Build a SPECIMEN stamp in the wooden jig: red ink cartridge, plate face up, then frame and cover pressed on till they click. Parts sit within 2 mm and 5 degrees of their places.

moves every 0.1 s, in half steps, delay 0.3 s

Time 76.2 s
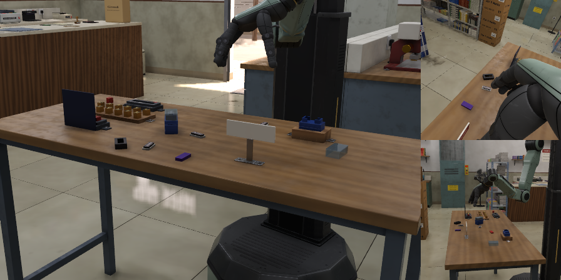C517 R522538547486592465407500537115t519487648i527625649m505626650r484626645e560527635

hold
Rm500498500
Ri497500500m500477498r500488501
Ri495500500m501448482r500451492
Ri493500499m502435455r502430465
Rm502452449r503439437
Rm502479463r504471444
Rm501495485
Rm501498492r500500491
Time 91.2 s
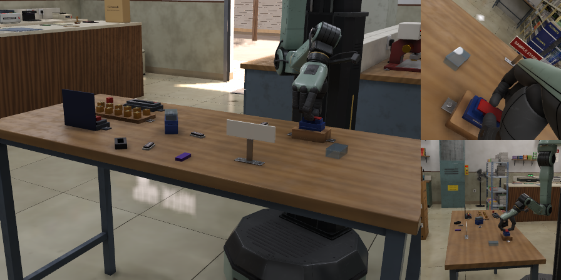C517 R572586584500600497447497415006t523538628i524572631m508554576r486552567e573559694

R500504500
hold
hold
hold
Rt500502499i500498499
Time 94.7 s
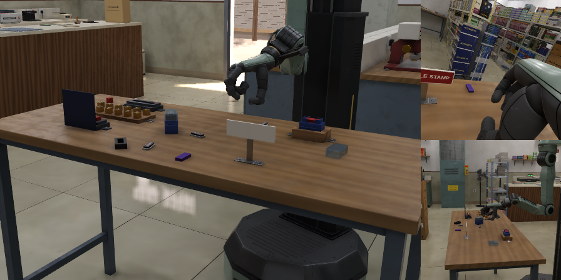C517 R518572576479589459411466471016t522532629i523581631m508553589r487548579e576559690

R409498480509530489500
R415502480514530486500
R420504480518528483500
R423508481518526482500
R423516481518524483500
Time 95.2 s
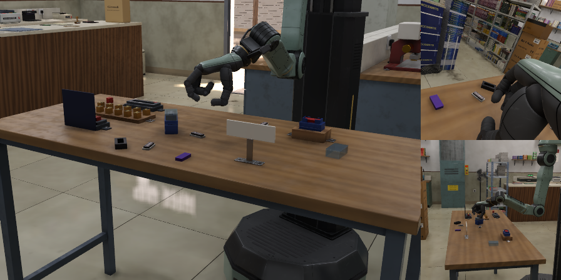C517 R492572571478593471403476497016t522532629i523581631m508553589r487548579e566557666

R426526485518524483500
R433536485518522483500
R439542486514520486500
R446542489514518488500
R456538491510514491500
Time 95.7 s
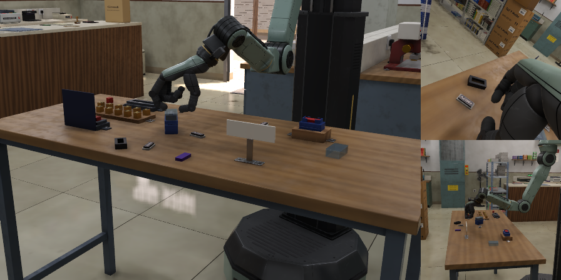C517 R472579567490599491402492517016t522532629i523581631m508553589r487548579e550548643

R470526494507510494500
R484516496503506497500
hold
R500500500
hold
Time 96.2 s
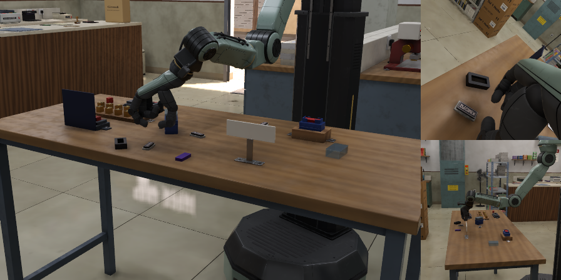C517 R461587566498600501404498529016t522532629i523581631m508553589r487548579e540538632

hold
R498506495
R496512490
R493520484
R493528480500502500500
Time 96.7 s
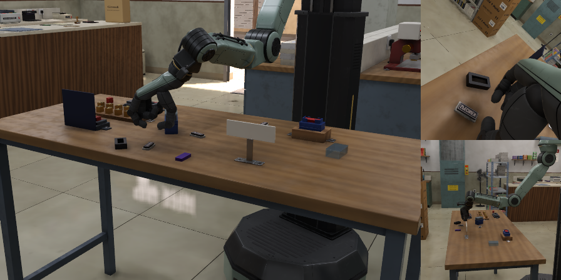C517 R461588565498600501404498529016t522532629i523581631m508553589r487548579e540538632

R493534480
R496534483
R498530490
R499522497
R500514500
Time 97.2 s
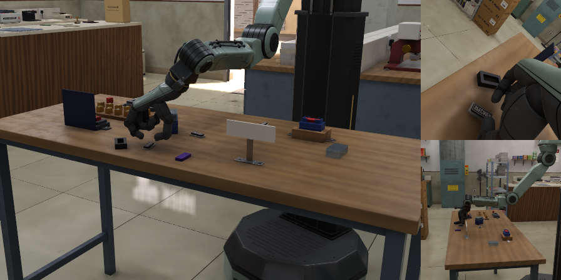C517 R460596560498600501405498530016t522532629i523581631m508553589r487548579e538534627

R498508499
hold
hold
hold
R499500502t500502500i500498500
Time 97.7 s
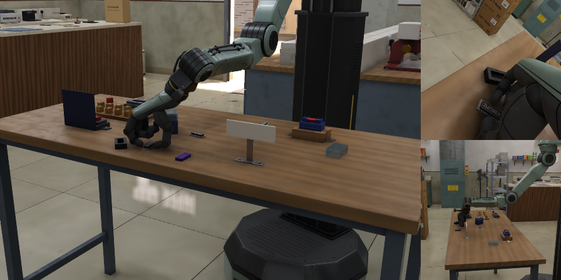C517 R459599560498600500405498530016t522532629i523581630m508553589r487548579e537533626

Rt500505500i500495500
hold
R502500501i501495500
Ri500495500
Rt500501500i501495500
Rt500502500i500495500
Rt500503500i500495500
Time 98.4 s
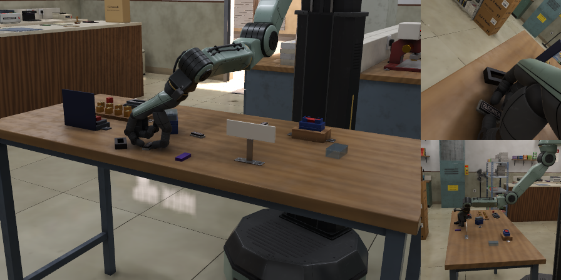C517 R459599560498600501405498530008t522537629i524575630m508553589r487548579e537533627

Rt500499500i500499500
Rt500501498i500498498m500500498r500500499
Rt501502498i501497498m500500496r500500496
R500498500t501505498i501496498
R500494500m500500496r500500496
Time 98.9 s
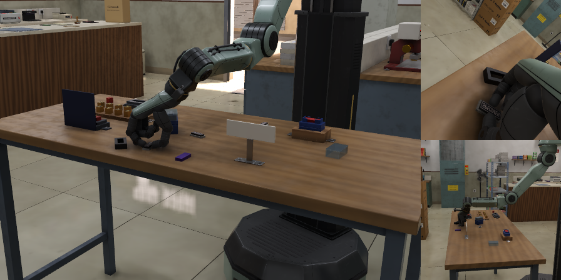C517 R459599560498600501405498530006t522537629i524571631m508553589r487548579e537533627

R500488500m500500496r500500497
R500482500t500505498i501495498m500500496r500500497
R500478500t500506498m500500496r500501497
R500478500m500500496r500501497
R500478500
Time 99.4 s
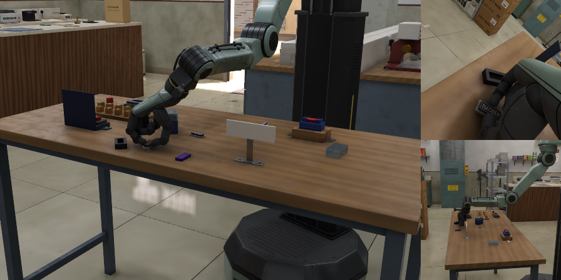C517 R459597560498600501405498530005t523537628i525571630m508553582r487548573e538534627

R501478498m500500497r500501497
R500482500
R500488500m500501497r500501498
hold
Rr500502499
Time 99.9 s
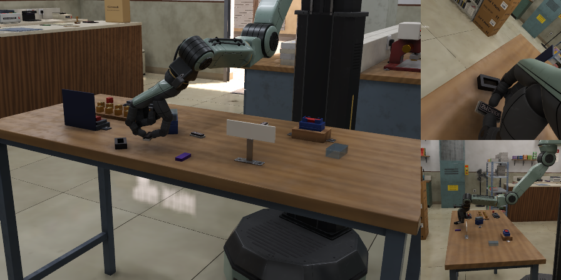C517 R459591560498600501405498530005t522538629i525571631m508553577r487550569e538534627

R500500500
hold
R502498501
R507496503499498502500
R517490505497494503500
R531482509493490506500
R544474514490486509500
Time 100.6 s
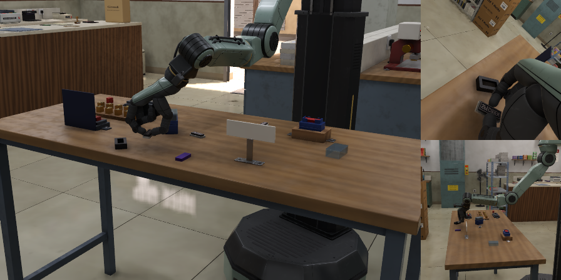C517 R460590560497600501404497530006t522538629i525571631m508554575r487552568e539535628

R553472518487484510500
R560470518486480512500
R566470519486478514500
R573470522486476514500
R579472524483474515500
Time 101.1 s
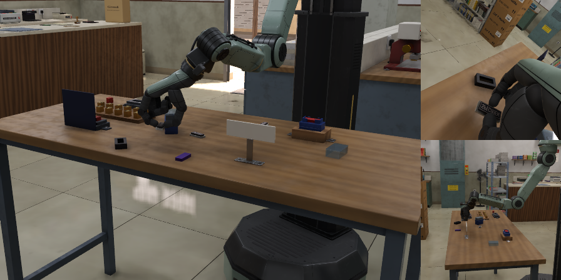C517 R470584563491599491402492518006t522538629i525571631m508554575r487552568e550547642

R583476525483474515500
R587482525486472514500
R589488526488470512500
R591492525492470510500
R595494526495468507500
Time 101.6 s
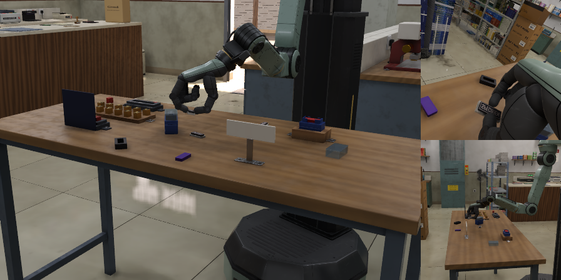C517 R491576568481595474402479497006t522538629i525571631m508554575r487552568e566557665

R598498525498466504500
R598502525502466501500
R594504524505468498500
R590506522510468498500
R587508519515468495500
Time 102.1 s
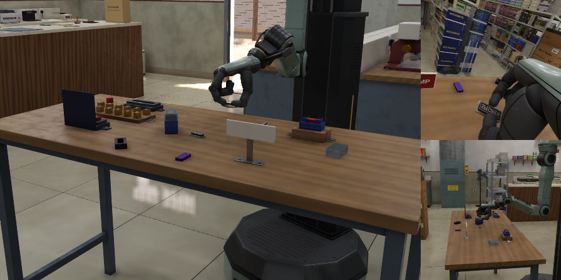C517 R517574575483592464409471470006t522538629i525571631m508554575r487552568e576559689

R583510519518470492500
R581512518521472491500
R580514516523472492500
R576514514523472492500
R574512513523474492500
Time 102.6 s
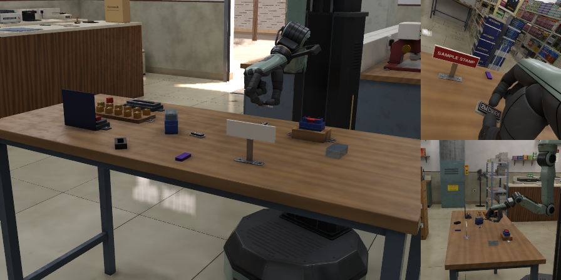C517 R542576581495596472421479442006t522538629i525571631m508554575r487552568e576558698

R568510513522476494500t502505498
R558510511518480494500
R544508508513484495500
R529504503510488498500
R516502502505494498500
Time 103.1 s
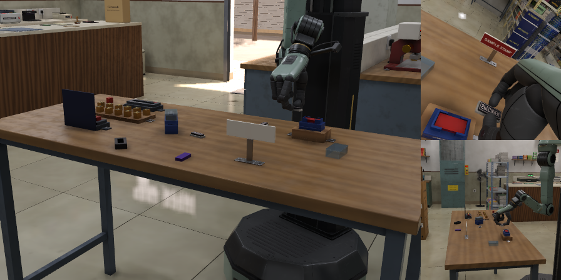C517 R562579586504600492436497423006t523538629i525571631m508554575r487552568e574559695

hold
hold
hold
R503502497500498500500
R508504492498498499500
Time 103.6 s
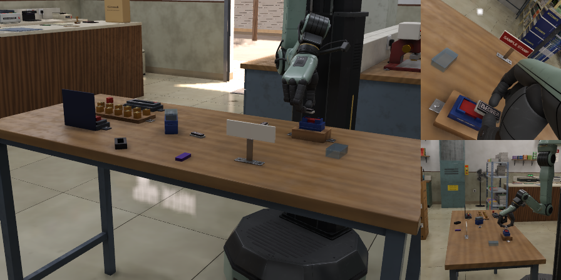C517 R567580587506600498442502419006t523538629i525571631m508554575r487552568e574559694

R514506488496496498500
R518510488496494498500
R515512489497494497500
R511512494
R505510498
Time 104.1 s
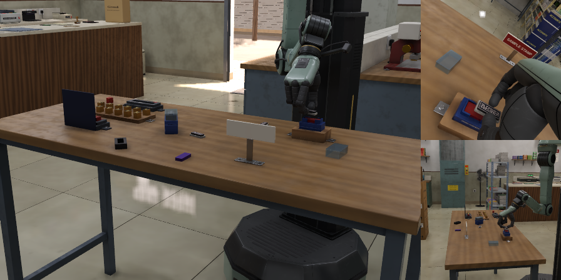C517 R570582585507600496444501417006t523538629i525571631m508554575r487552568e574559694

R501508498498500499500
R500506500
R500506500
R498504499
R497502501
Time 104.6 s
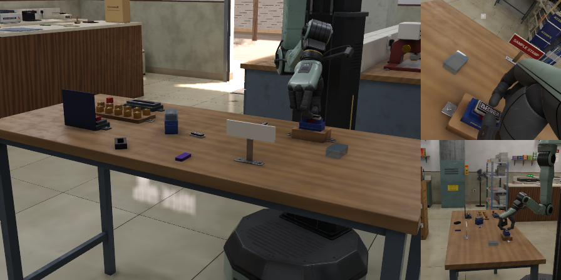C517 R572584584509600495446501416006t523538629i525571631m508554575r487552568e574559695

R498500499
hold
R501500498
R503500499
R504502500
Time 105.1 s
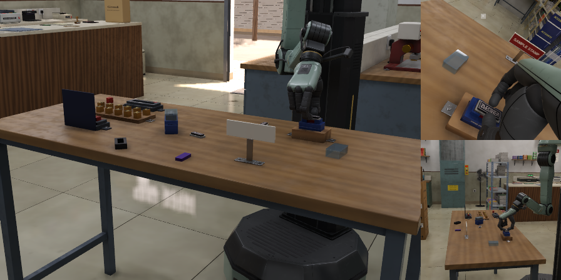C517 R572585584509599495446501416006t523538629i525571631m508554575r487552568e574559695

R502502501
R498502504
hold
R497502501
hold
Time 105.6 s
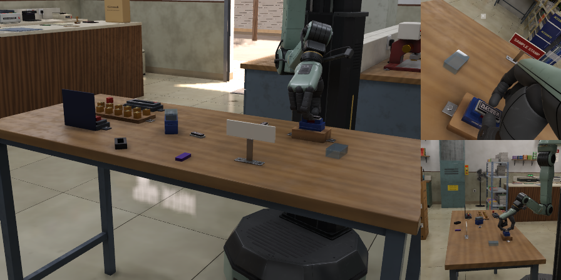C517 R572585584509599495446501416006t523538629i525571631m508554575r487552568e574559695

R498504499
R501506498
hold
hold
hold
Rt500503500i500497499
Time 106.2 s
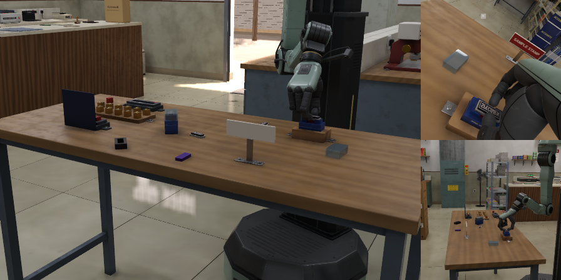C517 R572585584509599495446501416006t524537629i525571631m508554575r487552568e574559695

Rt501500500i500499500
Rt500499500i500501500
hold
Rt500498500i500502500
Rt500498500i500502500
Rt500494500i500506500m500500501r500500501
Rt499495500i499507500m500499506r500498505
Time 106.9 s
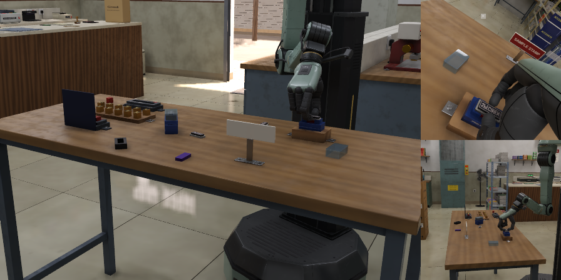C517 R572586584509599495446501416007t524537628i525572630m508554575r487552568e574559695

Rt499498500m500499507r500499506
Rt499501500m500500507r500499506
R500496500i499501500m500500507r500499506
R500492500t499501500m500500506r500498505
R497484501m500499505r500498504
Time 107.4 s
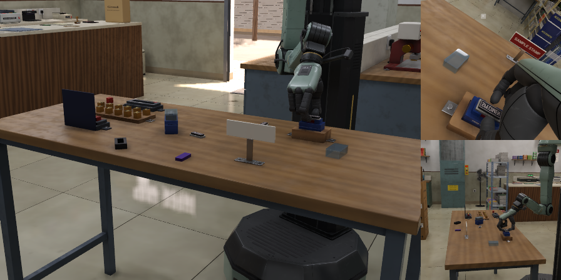C517 R572586584509600495446501416016t523531628i524579631m508553581r487551573e574559695

R493476501499500502500
R483464499495502502500t500497500i500504500
R468454500493506501500t500493501i499507500r500500501
R451448499488508502500
R434448497483512504500t500496500
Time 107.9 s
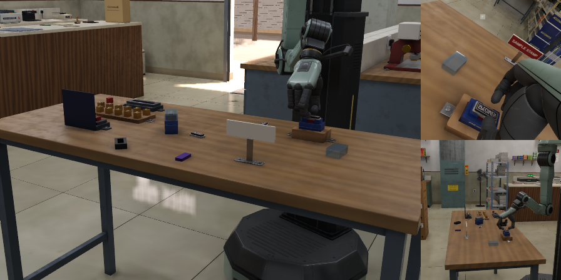C517 R571581584508600494445500416014t522533628i523580631m508552589r487548579e574559694

R419452497480514507500
R409460495476516510500
R404472493474518511500
R401484494473520513500
R399494493477520514500
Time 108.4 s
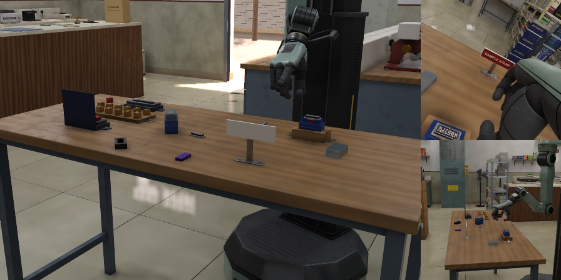C517 R553568583503598479437486423024t522526629i522587631m508552589r487548580e576559696

R397498492479520515500
R396502490484520513500
R394502489489520511500
R395502487494522508500
R395502487500522506500
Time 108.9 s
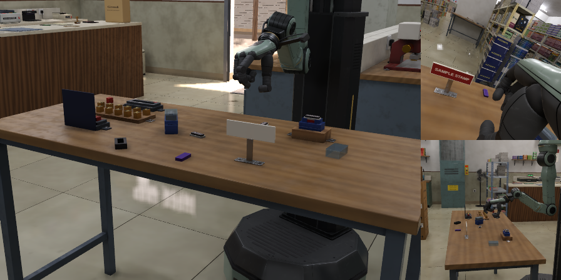C517 R525564580487591460428464441024t522526629i522587631m508552589r487548580e580558697

R393500486503520503500
R393500486504520500500
R393500486508520497500
R392500484514520493500
R392504484518520488500
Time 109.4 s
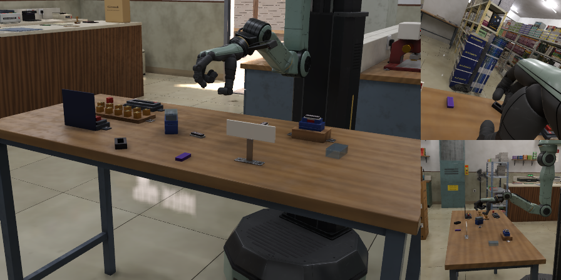C517 R495564577476589461420459456024t522526629i522587631m508552589r487548580e572559681

R392508484519520486500
R397518483519520484500
R401530483519518484500
R409542484519516484500
R421554487517514485500
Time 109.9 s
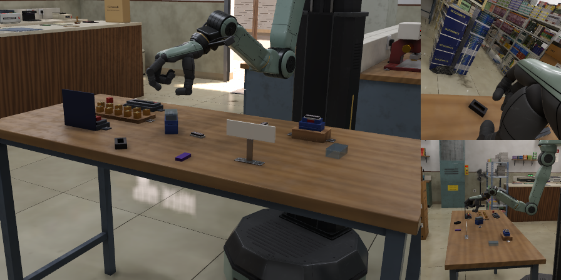C517 R465566574480596478410474466024t522526629i522587631m508552589r487548580e552553658

R431558489514512488500
R443556492512510492500
R457548493509508493500
R473534493
R484520496503502499500
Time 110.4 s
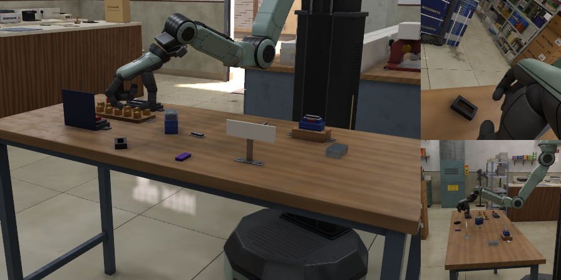C517 R443579572493600495403492476024t522526629i522587631m508552589r487548580e534542644

hold
hold
hold
hold
hold
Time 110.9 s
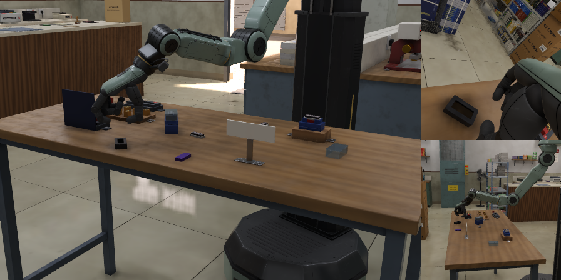C517 R437586571496600499402496479024t522526629i522587631m508552589r487548580e530539642

R503506493
R504512484
R506522474500502500500
R509528469
R510534472
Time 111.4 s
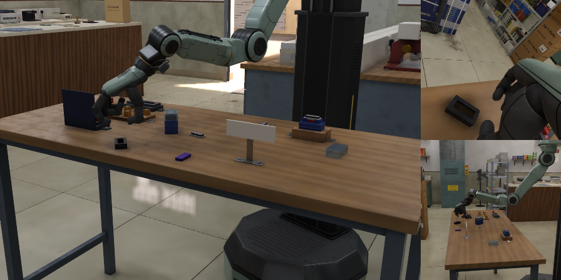C517 R438587570496600499402496479024t522526629i522587631m508552589r487548580e530539641

R507536477500502500500
R504532484
R500526494
R500518500
R499510502
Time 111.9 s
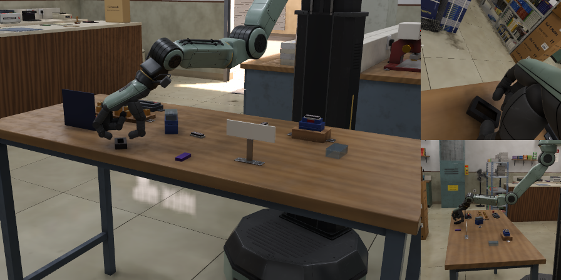C517 R440596563496600500402496481024t522526629i522587631m508552589r487548580e530536636

hold
R500502500
hold
hold
Rt500502500i500498500
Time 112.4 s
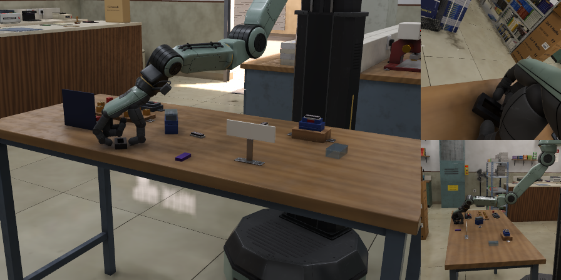C517 R440599563496600499402496481024t522526629i522587631m508552589r487548580e529535636

Rt500505500i501495500
hold
Ri501495500
Rt500502500i500495500
Ri500495500
Rt500498500i500499500
Rt501502499i501497498m500500499r500500499
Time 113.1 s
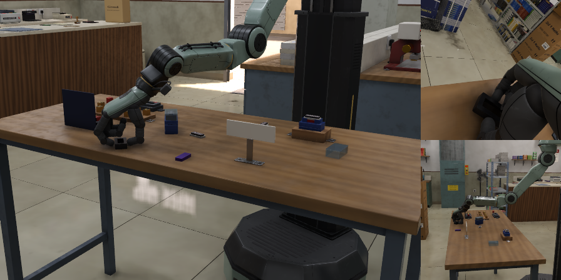C517 R440599563496600499402496481017t522531629i523581631m508552589r487548580e529535636

Rt501507497i501493496m500500496r500500496
Rt501510497i502491496
Rm500500496r500500496
R500496500t500510497i502489497m500500496r500500497
R500492500m500500496r500500497
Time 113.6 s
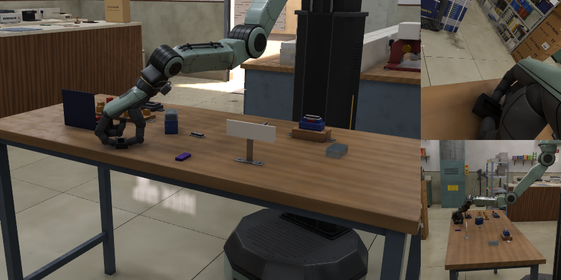C517 R440599563496600499402496481014t523532628i523578630m508552587r487548577e529535636

R500488500i501488496m500500496r500500497
R500484500t501510496m500500496r500501497
R502478501
R502476501m500500497r500501497
R502476501
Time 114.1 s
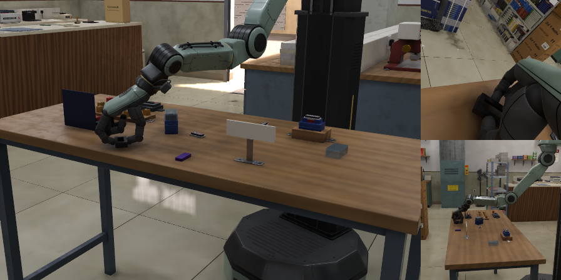C517 R440597563496600499402496481014t522532629i523578631m508552581r487548572e530536636

R500478500m500501498r500501497
R500484500
R500490500
R500494500m500501499r500502499
R500498500
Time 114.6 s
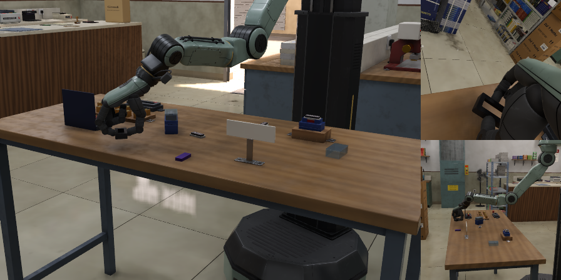C517 R440591563496600499402496481014t523533629i523578631m508553577r487550568e530536636

hold
hold
R508496501499498502500
R520488504497496503500
R537480509493494506500
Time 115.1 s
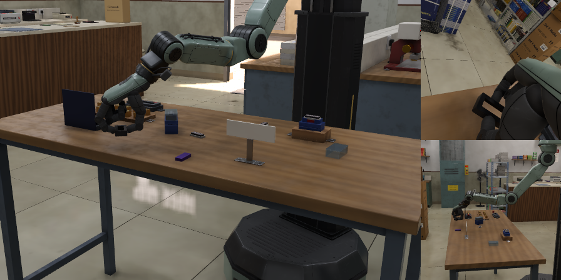C517 R440590563496600499402496481014t523533629i523578631m508554576r487552567e530536636

R553472513492490510500
R569468516489488511500
R577466517488486512500
R585466520488484514500
R593466521486482514500
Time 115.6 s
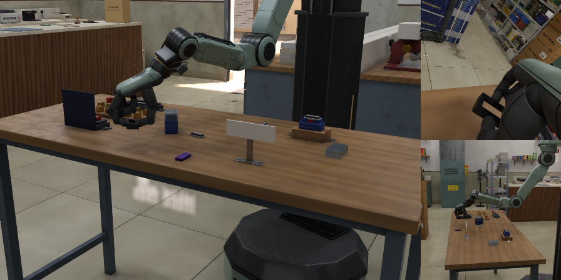C517 R451584565489599492404487474014t523533629i523578631m508554576r487552567e541546646

R599470522486482514500
R602474521486482514500
R601482522486482512500
R601488522489480511500
R602492521492480508500
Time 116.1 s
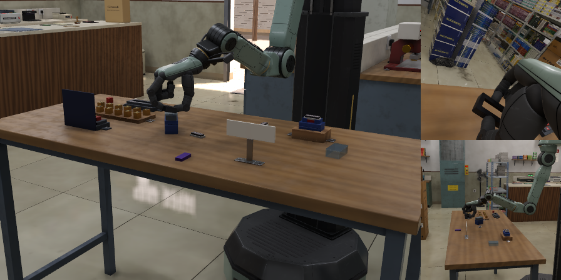C517 R476575570478595477412470462014t523533629i523578631m508554576r487552567e561557665

R604496521497480503500
R602500521498480499500
R603502519501480498500
R601504518503480497500
R601504518507480494500
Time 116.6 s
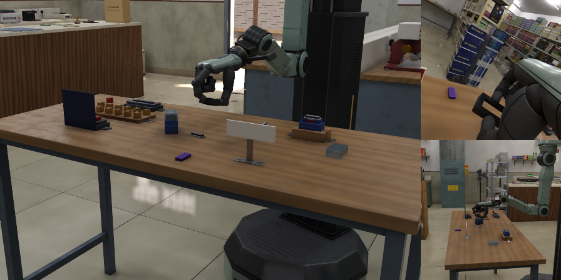C517 R504572575477591467422462450014t523533629i523578631m508554576r487552567e575559686

R601506518512480492500
R601510518516478492500
R602514516519478491500
R600514515522480489500
R600514515525480491500
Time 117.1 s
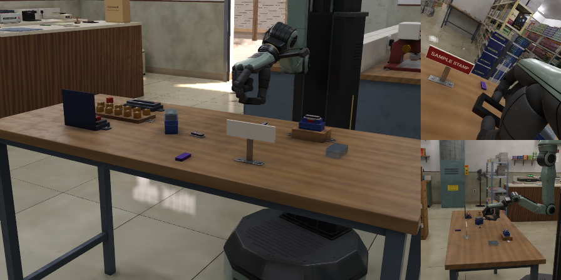C517 R533574581486595471432470433014t523533629i523578631m508554576r487552567e578558699

R598514515525480491500
R588512513523482492500
R572510508519486495500
R553506507515490495500
R534504506510492496500
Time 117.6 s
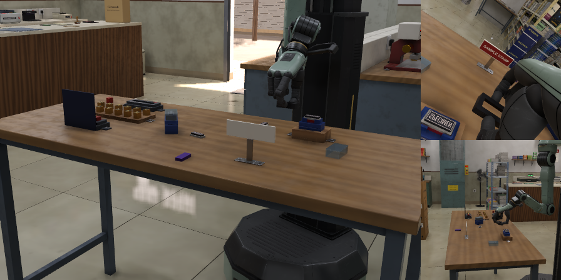C517 R559577586496599490443489418014t523533629i523578631m508554576r487552567e574558697

R519502501
hold
hold
hold
R503502497
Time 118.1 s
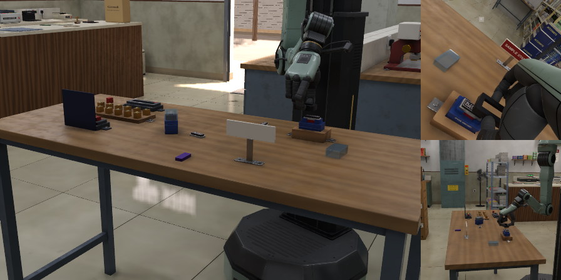C517 R568578587498600497448497415014t523533629i523578631m508554576r487552567e573559694

R509506495
R516512492
R520516489t499510496i502488495
R517516490500498500500
R512514492
R506510496
